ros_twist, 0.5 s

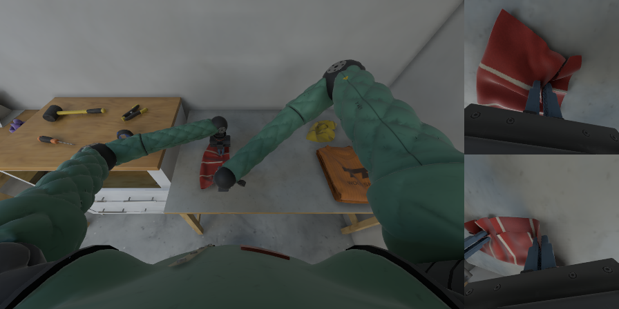R 511 55 836, 42 14 -90, -91 -1 -42, 3. L 701 65 821, -5 -1 -100, 1 -100 1, 7. Base. Head 0 53. Camera 140 2 1553, 60 0 -80, 0 -100 0

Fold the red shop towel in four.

right_twist: {linear: {x: 0.000, y: -0.001, z: 0.001}, angular: {x: 0.00, y: -0.01, z: 0.00}}
right_gripper: {position: 0.024}
left_twist: {linear: {x: -0.001, y: 0.000, z: -0.001}, angular: {x: 0.00, y: 0.00, z: 0.00}}
left_gripper: {position: 0.006}
cmd_vel: {linear: {x: 0.000, y: 0.000}, angular: {z: 0.000}}
head: {pan: 0.00, tilt: 0.00}
